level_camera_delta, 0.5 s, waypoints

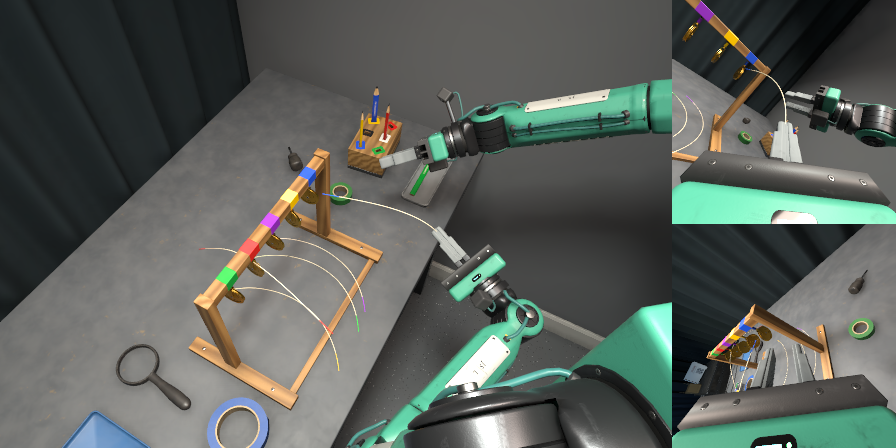R 108 707 666, -92 40 -2, 26 62 74, 26. L 201 747 515, -59 -18 79, 73 -53 43, 0. Camera 964, 0 81 58, 100 -1 0

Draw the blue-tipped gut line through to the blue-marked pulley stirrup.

R500500500500500500500 L490502507
